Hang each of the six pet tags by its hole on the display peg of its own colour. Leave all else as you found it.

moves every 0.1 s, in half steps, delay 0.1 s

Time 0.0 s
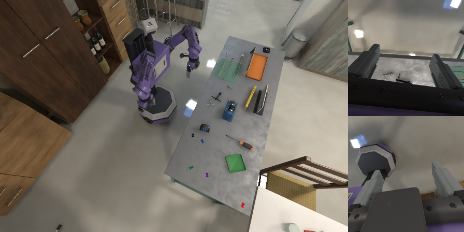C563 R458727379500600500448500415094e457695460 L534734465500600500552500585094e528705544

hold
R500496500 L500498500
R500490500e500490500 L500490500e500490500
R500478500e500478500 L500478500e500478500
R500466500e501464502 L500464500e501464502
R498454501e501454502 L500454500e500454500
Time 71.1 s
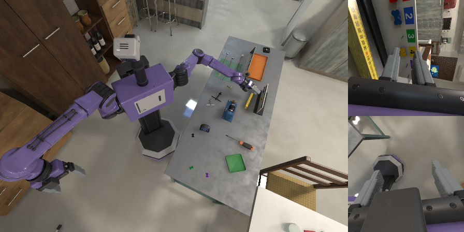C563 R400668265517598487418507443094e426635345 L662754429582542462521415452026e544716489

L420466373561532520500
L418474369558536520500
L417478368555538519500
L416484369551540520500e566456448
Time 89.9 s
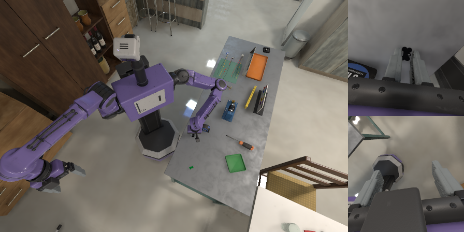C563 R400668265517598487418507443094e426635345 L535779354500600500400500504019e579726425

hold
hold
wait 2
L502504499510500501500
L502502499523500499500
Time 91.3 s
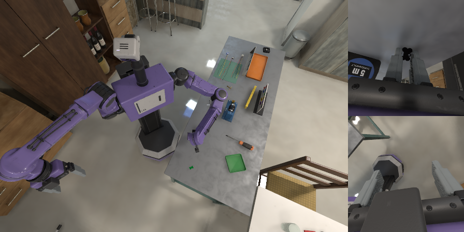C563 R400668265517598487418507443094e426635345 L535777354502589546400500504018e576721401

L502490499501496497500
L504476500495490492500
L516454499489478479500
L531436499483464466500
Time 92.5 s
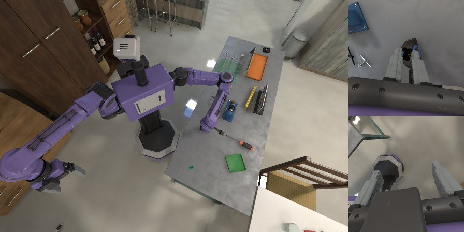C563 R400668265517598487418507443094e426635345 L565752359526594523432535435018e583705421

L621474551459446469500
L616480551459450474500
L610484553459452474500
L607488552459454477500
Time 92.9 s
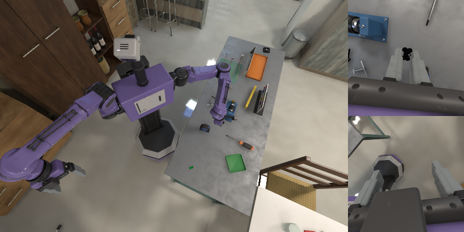C563 R400668265517598487418507443094e426635345 L585748367536593510461525411018e582703441

L606492553456454476500
L605494556453456478500
L606496558451456479500e445474600
L606498560447456480500
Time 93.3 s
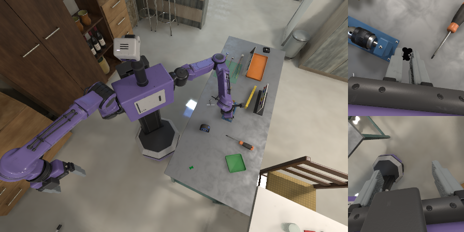C563 R400668265517598487418507443094e426635345 L605747377548588497491502400018e574699462

L606500560445456481500
L604504562440458481500
L600508559441460483500
L596512560440462484500
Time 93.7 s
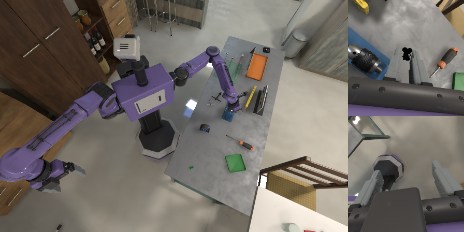C563 R400668265517598487418507443094e426635345 L622747387559579484514470406018e564697475

L589516557440466484500
L585518555441470486500e453520542
L577522550442474487500e459522536
L572524549445476488500
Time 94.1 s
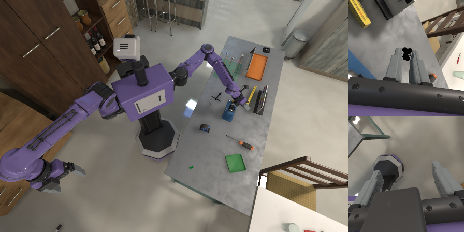C563 R400668265517598487418507443094e426635345 L636750395569566471526440424018e556700483

L566526543447478489500
L558528539449480490500
L553530535451484491500
L548532531454486491500
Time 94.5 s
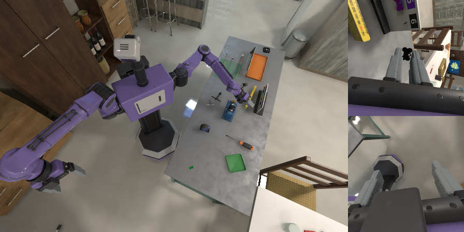C563 R400668265517598487418507443094e426635345 L645753402576554464530422445018e552705485

L545532526457488492500
L542530521458490494500
L543530511459490495500
L543528503463492498500
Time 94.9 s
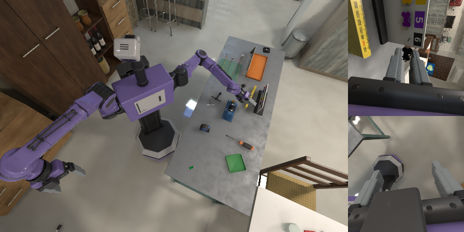C563 R400667265517598487418507443094e425635345 L653758406581541457529410469018e549716486

L537522495473494498500
L531516489
L519508493493498500500
L510504494
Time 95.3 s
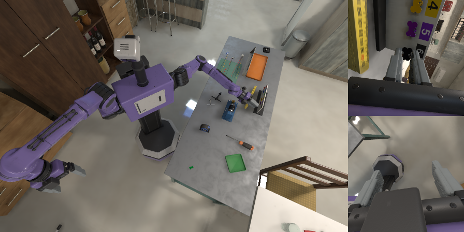C563 R400668265517598487418507443094e425635345 L659762405582534455529406484018e549727482

hold
hold
hold
L503498498
L505498497
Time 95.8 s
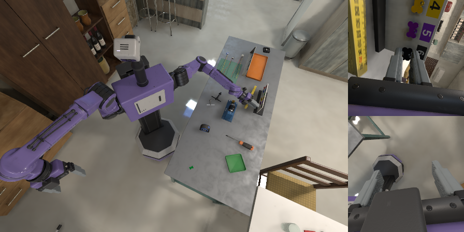C563 R400668265517598487418507443094e426635345 L659762405583534455530406484018e550727482

L508500497
L508500497
L508500497
L507500496
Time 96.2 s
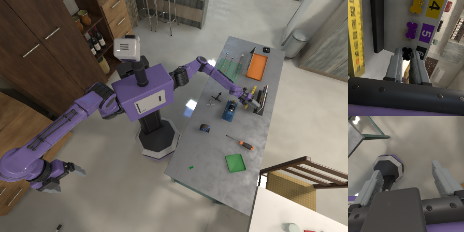C563 R400668265517598487418507443094e426635345 L661762404583533455529406484018e551727481

L507502496
L507502496
L506502498
L503500498
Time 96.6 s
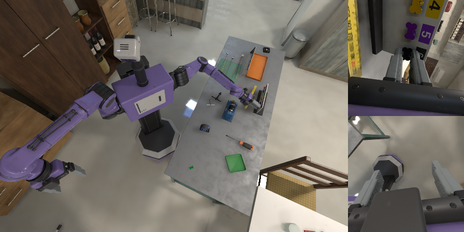C563 R400668265517598487418507443094e426635345 L662762404583533455529406484018e552727480

L502500499
hold
hold
L500498500500500500508
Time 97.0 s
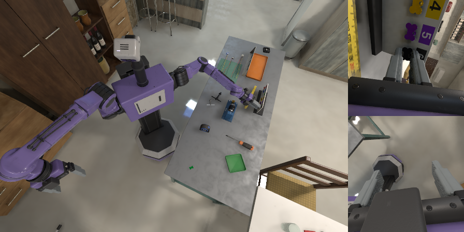C563 R400668265517598487418507443094e426635345 L662762404583534455529406484018e552727480

hold
hold
L500500500
L494498502
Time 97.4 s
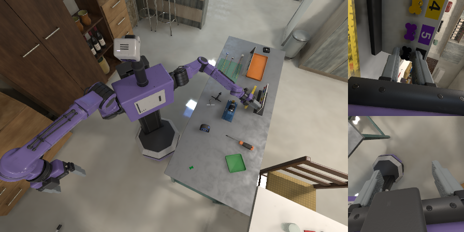C563 R400668265517598487418507443094e426635345 L662762404583534455530406484026e552727480

L482492509
L464482514506502506500
L444472512515504512500
L428460492524508523500e503384531
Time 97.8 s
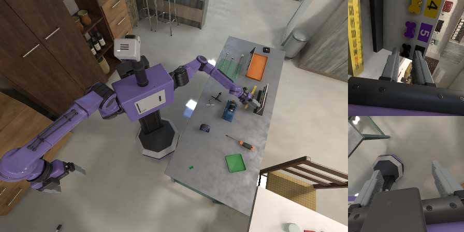C563 R400668265517598487418507443094e426635345 L659760405582535455531406483026e551726482

L415452460532512532500
L406452427538514540500
L399460403539516542500
L393468393536518541500
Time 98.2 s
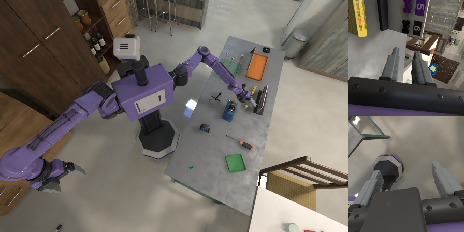C563 R400667265517598487418507443094e426635345 L646752400572555458544417466026e552708486

L390474392534518538500
L390480395531516533500
L390482395528516529500
L390486395527514528500
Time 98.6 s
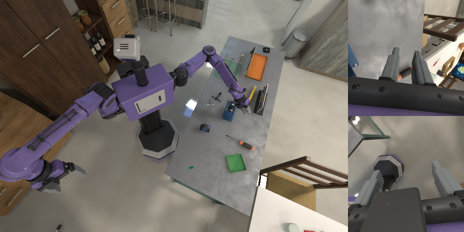C563 R400668265517598487418507443094e426635345 L629748382555575465555435448026e561701479

L390488395523514525500
L388492396522514524500
L387494399521514522500
L387496399520512520500
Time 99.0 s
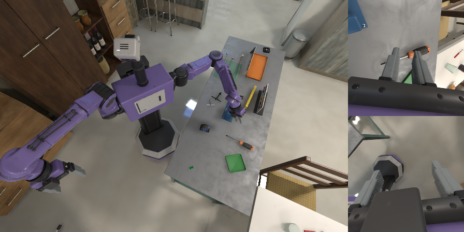C563 R400668265517598487418507443094e426635345 L611747365542586472558451436026e572701466

L386498400519512519500
Re500500500 L387500402518512517500e543506375
L387502402518514517500
L385504403515514516500
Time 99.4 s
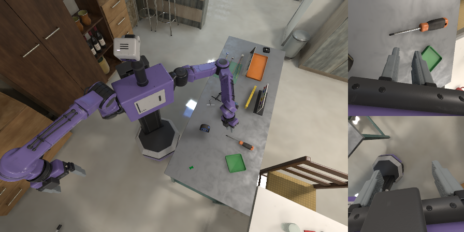C563 R400668265517598487418507443094e426635345 L593746349531593479558464427026e580701447

L385506403515514516500
L386508404514512515500
L386510404514512515500
L386514404511512514500
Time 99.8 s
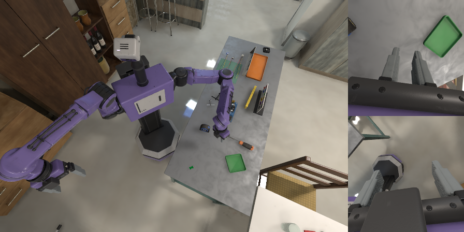C563 R400668265517598487418507443094e426635345 L572748331520597486555478419026e583701420

L384518406511514514500
L386522407510514512500
L388528408510514512500
L389536409509512511500e444524379
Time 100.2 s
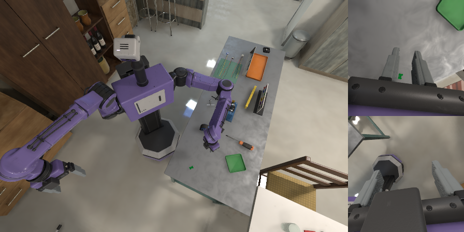C563 R400668265517598487418507443094e426635345 L556750318513599491551486415026e580702403

L389544409508512512500
L395552415508512512500
L405556423506512510500
L423558436506512510500
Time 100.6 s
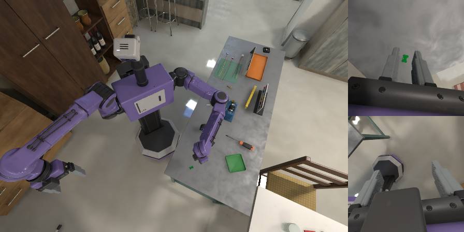C563 R400668265517598487418507443094e426635345 L537759302505600497545495411026e567706380

L441560450504512509500
L462554467503508508500
L482546483502506506500
L493532493
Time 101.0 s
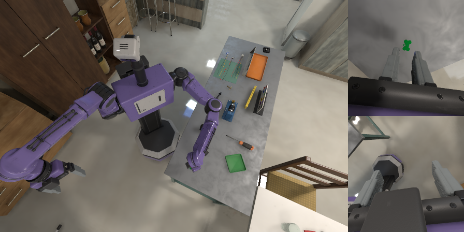C563 R400668265517598487418507443094e426635345 L529767295501600500540500408026e560711373

L499520498
L500508500498500501500
hold
hold
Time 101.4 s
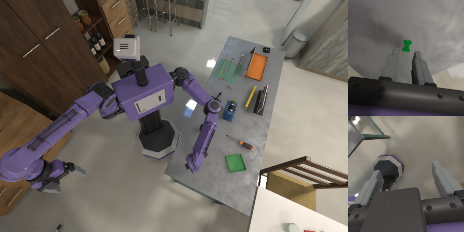C563 R400668265517598487418507443094e426635345 L528770295500600500539500408026e559712373

L502512499
L502524499
L502536499
L502540499
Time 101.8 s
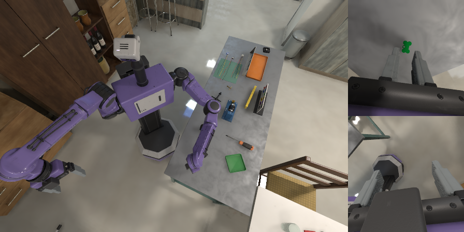C563 R400668265517598487418507443094e426635345 L529772295500600500540500408026e559713373

L502536499
L500528500
L500520500
L500514500
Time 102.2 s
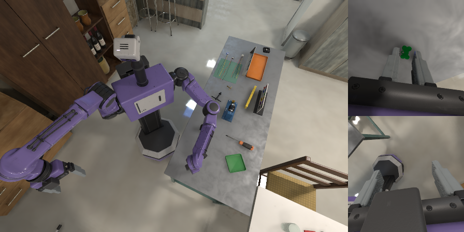C563 R400668265517598487418507443094e426635345 L529778295500600500540500408026e558716373

L500510500
hold
hold
L500504500500500500497
hold
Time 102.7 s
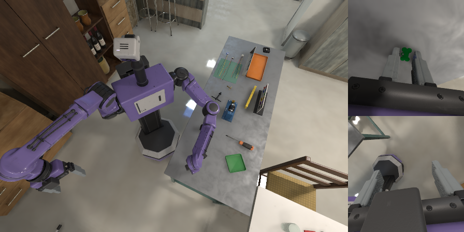C563 R400668265517598487418507443094e426635345 L529779295500600500540500408025e558717373

hold
L500504500500500500497
hold
L500504500500500500497
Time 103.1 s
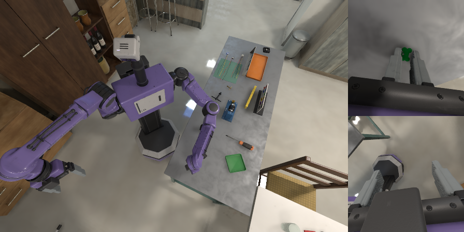C563 R400668265517598487418507443094e426635345 L529779295500600500540500408020e558717373

hold
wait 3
L500502500494500513500
L500500500488500526500
L500498500480500544500
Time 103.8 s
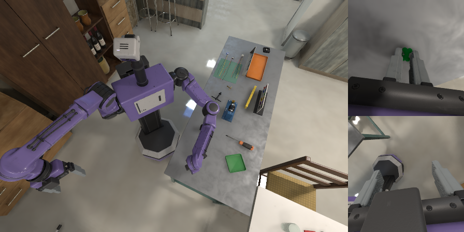C563 R400668265517598487418507443094e426635345 L529779295499600499540500408018e558717374

L504496502476500556500
L504496502473500562500
L506496501472500563500
L506496501477500553500
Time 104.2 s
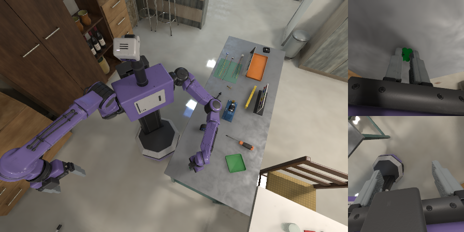C563 R400667265517598487418507443094e426635345 L529778295468594486539500408018e565726385

L506498501483498540500
hold
L504500500495500510500
L504488502496502500500
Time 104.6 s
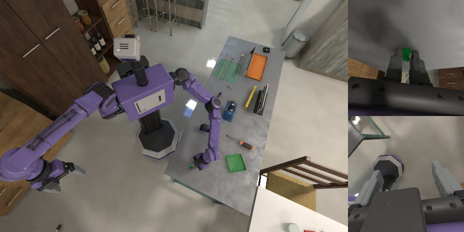C563 R400668265517598487418507443094e426635345 L529777295450584478540500408018e567731390

L508472505495508492500
L518448517489518479500
L535430532482530469500
L556418550480538461500
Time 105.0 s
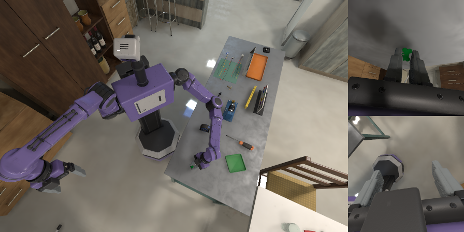C563 R400668265517598487418507443094e426635345 L530774296451584477536496407018e568729392

L576414566480544458500e548440557
L590416577483544459500
L597422585487544461500
L603432590491544463500
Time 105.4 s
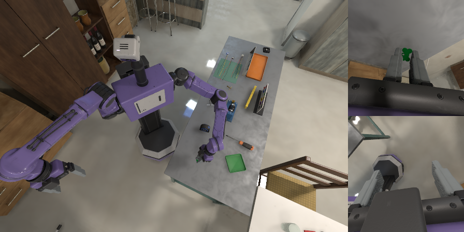C563 R400668265517598487418507443094e426635345 L541760305466591476512479403018e576720400

L606442594492544465500
L609452599492544465500
L612458599493544467500
L613466601493544467500
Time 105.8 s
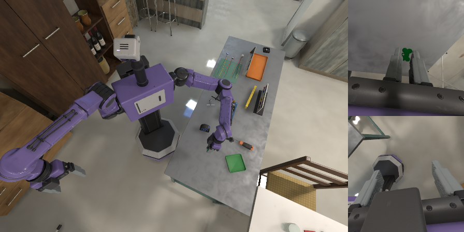C563 R400668265517598487418507443094e426635345 L560749322481595477480473406018e583708419

L613472601494544466500
L612478604494544466500
L613482606496542464500
L613484606496542464500
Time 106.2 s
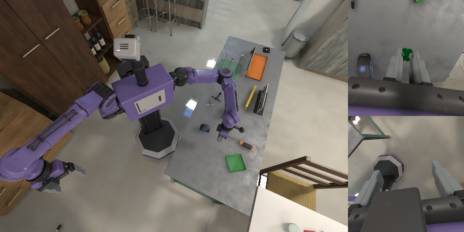C563 R400668265517598487418507443094e426635345 L576745336492597476456475414018e583704432

L611488607498542463500
L611492607498542463500
L611494607499540462500
L610498608500540460500
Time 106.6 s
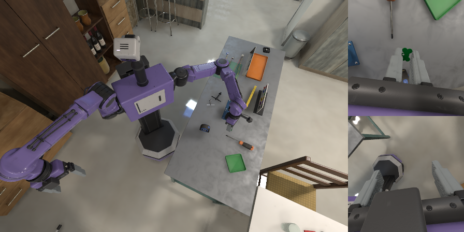C563 R400668265517598487418507443094e426635345 L594743353506596474433484428018e579701450

L608498609502540458500e448482593
L608502612502538456500e444478591
L606504613505538452500
L604506614505538449500
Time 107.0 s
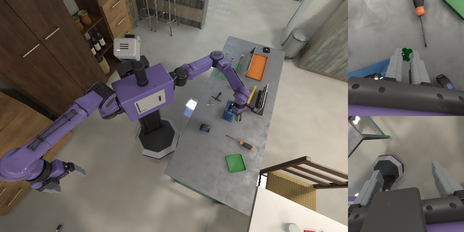C563 R400668265517598487418507443094e426635345 L612743370521593471417502445018e572698465

L603506612506538446500
L601510613508536445500
L600514614508534442500e433492562
L596520616511532440500e434494557
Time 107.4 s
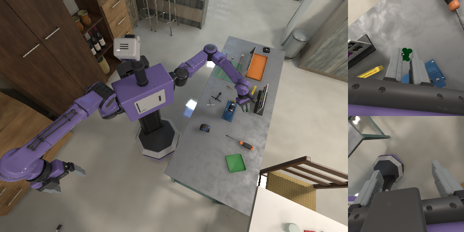C563 R400668265517598487418507443094e426635345 L629744389541585467411528464018e561696478

L595524617512530438500e441498545
L594528616513526435500
L592534617513524432500
L590538614517522430500
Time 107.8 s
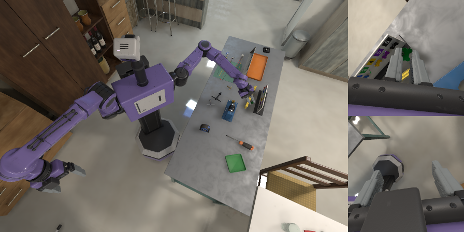C563 R400668265517598487418507443094e426635345 L645748407561570463422559482018e552696486

L586544611518520429500
L581550600521518432500
L575552587520514435500
L566548562518512443500
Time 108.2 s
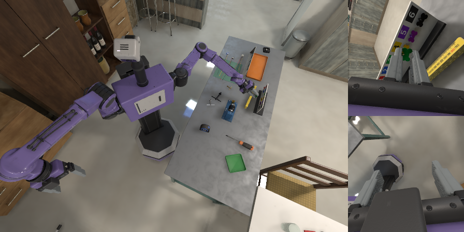C563 R400668265517598487418507443094e425636345 L659754426580545460449586497018e547704489

L559540536517508453500
L547528510513504468500
L537518498509502480500
L525508494
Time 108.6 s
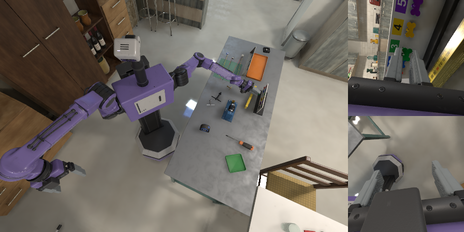C563 R400667265517598487418507443094e425636345 L670761434587526459476597508018e546724486

hold
hold
hold
hold
